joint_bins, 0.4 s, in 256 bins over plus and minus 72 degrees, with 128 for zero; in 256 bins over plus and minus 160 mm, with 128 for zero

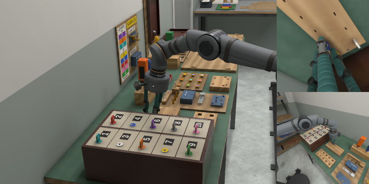R joints -34 58 75 39 -13 68 45, 712 -116 53, 17 1 -99, -99 0 -17, 35. Torso joints 791. Base. Camera 315 1107 755, 31 -85 -41, -95 -32 -6

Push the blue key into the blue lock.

129 127 129 128 128 127 128 48 128 128 128 128
